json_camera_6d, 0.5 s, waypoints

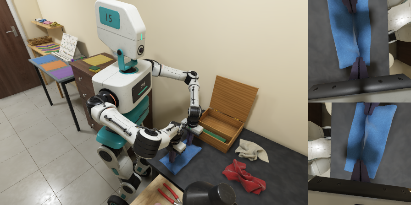R 104 340 1026, -1 82 57, 74 39 -55, 2. L 226 264 1131, 0 81 58, -74 -40 55, 2. Base. Camera 883, 0 -82 -58
{"right": {"position": [0.104, 0.340, 1.026], "rotation": [0.677, -0.416, 0.608, 0.736, 0.393, -0.551], "gripper": 0.002}, "left": {"position": [0.226, 0.264, 1.131], "rotation": [-0.675, 0.428, -0.602, -0.738, -0.395, 0.547], "gripper": 0.002}, "base": [0.000, 0.000, 0.000]}

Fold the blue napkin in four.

{"right": {"position": [0.108, 0.326, 1.010], "rotation": [0.677, -0.416, 0.607, 0.736, 0.393, -0.551], "gripper": 0.000}, "left": {"position": [0.230, 0.249, 1.115], "rotation": [-0.675, 0.427, -0.602, -0.738, -0.395, 0.547], "gripper": 0.000}, "base": [0.000, 0.000, 0.000]}
